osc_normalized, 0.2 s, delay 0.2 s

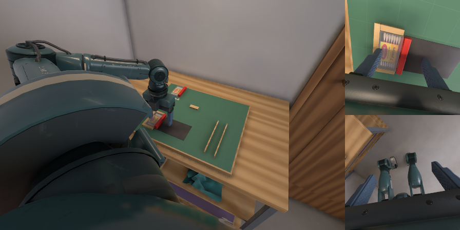R 338 -98 261, 0 0 -100, 0 -100 0, 110. L 280 493 42, 0 0 -100, 50 -87 0, 79. Base. Head 58 43. Camera 73 70 500, 39 62 -68, 85 -53 0

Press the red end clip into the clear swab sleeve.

[0.000, 0.000, 0.000, 0.000, 0.000, 0.000, -1.00, -0.017, 0.031, 0.000, 0.000, 0.000, 0.000, -0.44, 0.000, 0.000, 0.000, 0.000, 0.000]
